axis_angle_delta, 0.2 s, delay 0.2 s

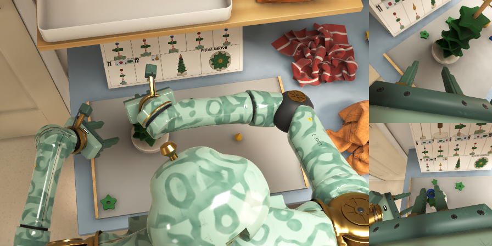R 475 84 268, 63 14 -76, 21 -98 0, 19. L 463 200 106, 37 -53 -76, -82 -57 0, 55. Base. Camera -66 71 1333, 39 -6 -92, -15 -99 0

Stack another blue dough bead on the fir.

right position: 0.0 0.0 -2.2; gripper: 1.8
left position: 0.0 0.0 0.0
base: 0.0 0.0 0.0
